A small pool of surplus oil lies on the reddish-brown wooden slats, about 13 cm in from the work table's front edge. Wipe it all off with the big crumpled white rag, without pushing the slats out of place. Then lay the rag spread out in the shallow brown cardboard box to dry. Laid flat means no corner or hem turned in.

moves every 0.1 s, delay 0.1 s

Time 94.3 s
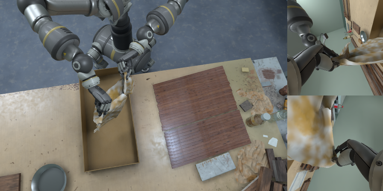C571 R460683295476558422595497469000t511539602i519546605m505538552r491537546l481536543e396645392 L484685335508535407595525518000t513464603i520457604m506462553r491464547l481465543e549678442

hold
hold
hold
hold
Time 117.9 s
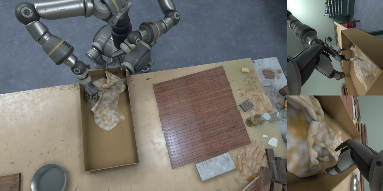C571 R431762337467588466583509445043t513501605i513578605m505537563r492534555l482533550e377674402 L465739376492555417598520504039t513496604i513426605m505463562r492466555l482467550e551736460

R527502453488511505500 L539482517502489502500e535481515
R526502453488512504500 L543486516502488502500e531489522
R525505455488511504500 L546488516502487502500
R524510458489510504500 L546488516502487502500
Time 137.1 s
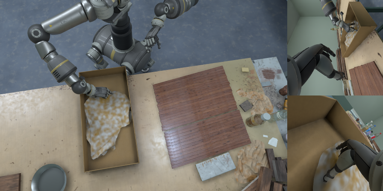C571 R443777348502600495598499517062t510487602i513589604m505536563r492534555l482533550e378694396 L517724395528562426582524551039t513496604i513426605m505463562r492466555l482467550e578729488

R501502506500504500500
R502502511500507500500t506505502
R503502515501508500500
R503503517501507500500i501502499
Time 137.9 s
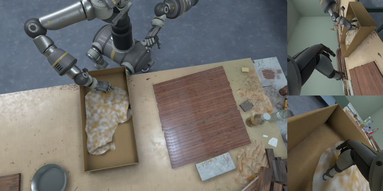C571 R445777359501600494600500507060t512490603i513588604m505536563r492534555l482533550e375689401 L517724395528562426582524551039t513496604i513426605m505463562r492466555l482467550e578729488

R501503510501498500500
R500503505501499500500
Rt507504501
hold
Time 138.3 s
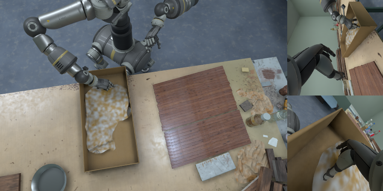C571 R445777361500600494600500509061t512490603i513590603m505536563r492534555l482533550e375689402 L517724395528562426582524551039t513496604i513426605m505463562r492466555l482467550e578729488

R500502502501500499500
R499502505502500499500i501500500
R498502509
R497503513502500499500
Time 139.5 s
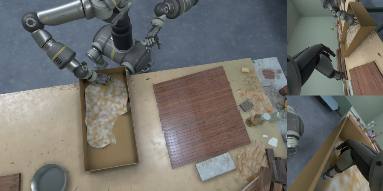C571 R443777369501600496599500511059t514491603i513588604m505536563r492534555l482533550e373687407 L517724395528562426582524551039t513496604i513426605m505463562r492466555l482467550e578729488

hold
Rt503501500
Rt503502500
Rt503503500
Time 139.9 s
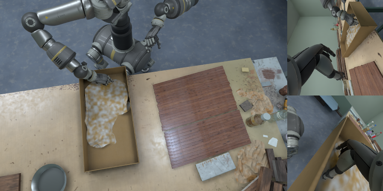C571 R443777369501600496599500511059t514491603i513588604m505536563r492534555l482533550e373687407 L517724395528562426582524551039t513496604i513426605m505463562r492466555l482467550e578729488

Ri501503498
hold
Ri501503498
Rt501501500
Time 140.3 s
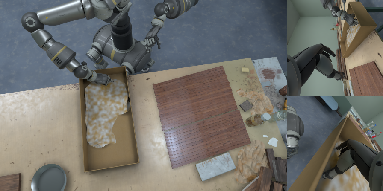C571 R443777369501600496599500511058t515492603i513589604m505536563r492534555l482533550e373687407 L517724395528562426582524551039t513496604i513426605m505463562r492466555l482467550e578729488

Rt500502500i501504498
Ri501504498
Ri501504498
Rt500501500i501504498
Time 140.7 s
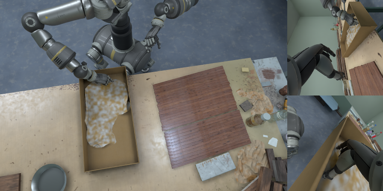C571 R443777370501600497599500511058t514492603i513589604m505536563r492534555l482533550e373687407 L517724395528562426582524551039t513496604i513426605m505463562r492466555l482467550e578729488

Ri501504498
Ri500504497
Ri500505497
hold
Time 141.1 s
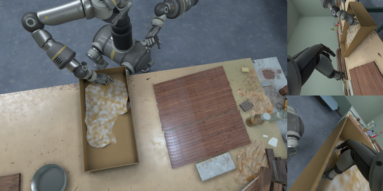C571 R443777370501600497599500510059t514492602i513590603m505536563r492534555l482533550e373687407 L517724395528562426582524551039t513496604i513426605m505463562r492466555l482467550e578729488

hold
hold
Ri500499500
Ri500498501
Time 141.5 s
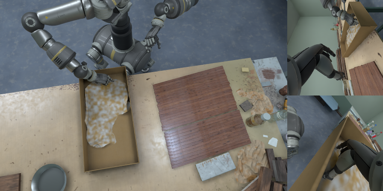C571 R443777370501600497599500511059t514492602i513591603m505536563r492534555l482533550e373687407 L517724395528562426582524551039t513496604i513426605m505463562r492466555l482467550e578729488

Rt500502500
R500502500
hold
Ri500498501
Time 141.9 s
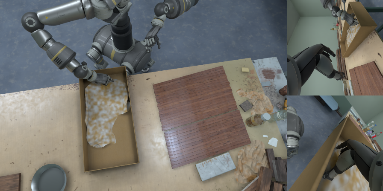C571 R443777370501600497599500511059t514492602i513590603m505536563r492534555l482533550e373687407 L517724395528562426582524551039t513496604i513426605m505463562r492466555l482467550e578729488

hold
hold
hold
Ri500497501
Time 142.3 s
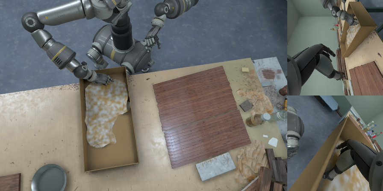C571 R443777370501600497599500511059t514492602i513590603m505536563r492534555l482533550e373687407 L517724395528562426582524551039t513496604i513426605m505463562r492466555l482467550e578729488

hold
Rt499502501
hold
Ri500497501
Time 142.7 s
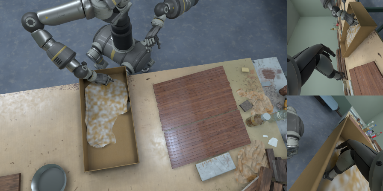C571 R443777370501600497599500511059t514491602i513589604m505536563r492534555l482533550e373687407 L517724395528562426582524551039t513496604i513426605m505463562r492466555l482467550e578729488

hold
hold
Rt499502500
hold
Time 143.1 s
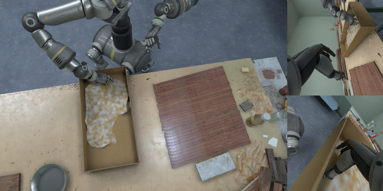C571 R443777370501600497599500510058t514492603i513589604m505536563r492534555l482533550e373687407 L517724395528562426582524551039t513496604i513426605m505463562r492466555l482467550e578729488

hold
hold
hold
hold
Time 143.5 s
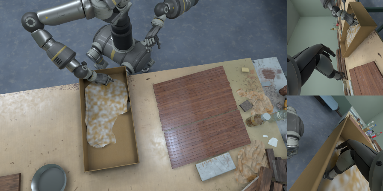C571 R443777370501600497599500510058t514492602i513589604m505536563r492534555l482533550e373687407 L517724395528562426582524551039t513496604i513426605m505463562r492466555l482467550e578729488

hold
hold
hold
Ri501497501
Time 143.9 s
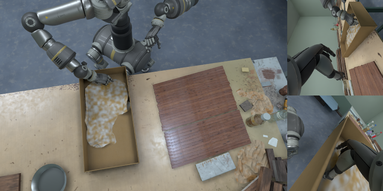C571 R443777370501600497599500510058t514492602i513589604m505536563r492534555l482533550e373687407 L517724395528562426582524551039t513496604i513426605m505463562r492466555l482467550e578729488

hold
hold
hold
Ri501498500
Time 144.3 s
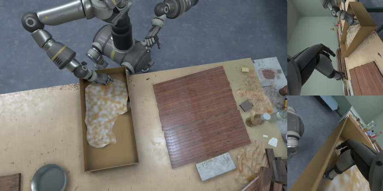C571 R443777370501600497599500510058t514492602i513589604m505536563r492534555l482533550e373687407 L517724395528562426582524551039t513496604i513426605m505463562r492466555l482467550e578729488

Ri501497500
Ri501497501
Ri500496501
Ri500495502
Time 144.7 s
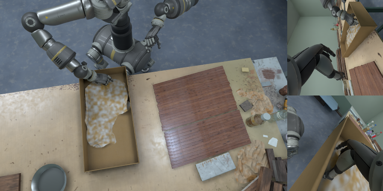C571 R443777370501600497599500510057t514492602i513587604m505536563r492534555l482533550e373687407 L517724395528562426582524551039t513496604i513426605m505463562r492466555l482467550e578729488

Ri500493502
Rt499502500i500492502
Ri500492502
Ri500492502
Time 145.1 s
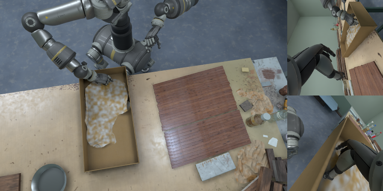C571 R443777370501600497599499511056t513493602i513585605m505536563r492534555l482533550e373687407 L517724395528562426582524551039t513496604i513426605m505463562r492466555l482467550e578729488

Ri500491502
hold
Ri500491502
hold
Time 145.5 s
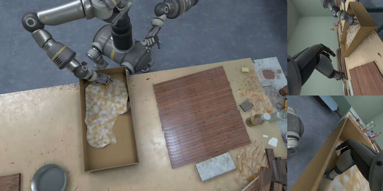C571 R443777370502600497599499511054t513493602i513584605m505536563r492534555l482533550e373688407 L517724395528562426582524551039t513496604i513426605m505463562r492466555l482467550e578729488

hold
Rt501500500
hold
hold
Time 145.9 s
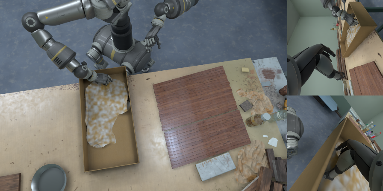C571 R443777370502600497599498511054t513493602i513583605m505536563r492534555l482533550e373688407 L517724395528562426582524551039t513496604i513426605m505463562r492466555l482467550e578729488

hold
Rt502501500
Ri501492501
hold
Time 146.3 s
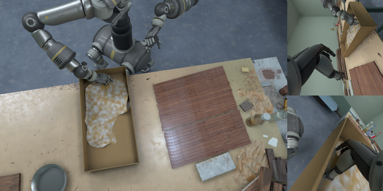C571 R444777370502600497599498511054t514493602i513583605m505536563r492534555l482533550e373688407 L517724395528562426582524551039t513496604i513426605m505463562r492466555l482467550e578729488

hold
hold
Rt502500501
hold
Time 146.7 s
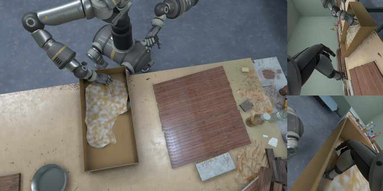C571 R443777370502600497599498511053t514493602i513582605m505536563r492534555l482533550e373688407 L517724395528562426582524551039t513496604i513426605m505463562r492466555l482467550e578729488

hold
Rt502500500
hold
hold
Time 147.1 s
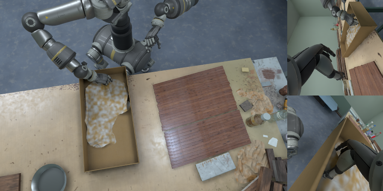C571 R443777370502600497599499511053t515493603i513581605m505536563r492534555l482533550e373687407 L517724395528562426582524551039t513496604i513426605m505463562r492466555l482467550e578729488

hold
R498496499
R498488498
R499475497499501500500t498498501i500503500
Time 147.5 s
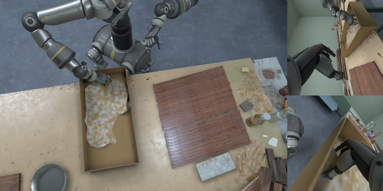C571 R443774369501600497599499511051t516493603i514576606m505536563r492534555l482533550e373686408 L517724395528562427582524551039t513496604i513426605m505463562r492466555l482467550e578729488

R499465496497503500500t497497501i499511499
R497458492494506500500i499512498e494485525
R496455487491508499500
R495457482488509499500
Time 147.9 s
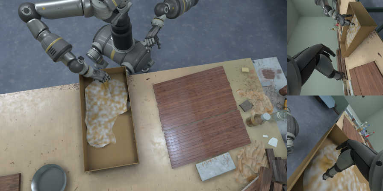C571 R442756365501599488600499502060t513490603i513588604m505536563r492534555l482533550e370680419 L517724395528562426582524551039t513496604i513426605m505463562r492466555l482467550e578729488

R494461478487509500500
R493467476488508501500
R494473476489507501500
R495481480491505500500
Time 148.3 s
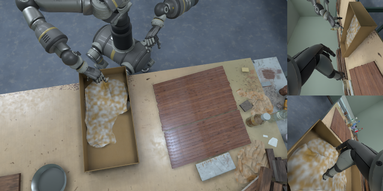C571 R439741355497595470599500490059t513490603i513587604m505536563r492534555l482533550e370674425 L517724395528562426582524551039t513496604i513426605m505463562r492466555l482467550e578729488

R497489487494503500500
R498495493
hold
hold
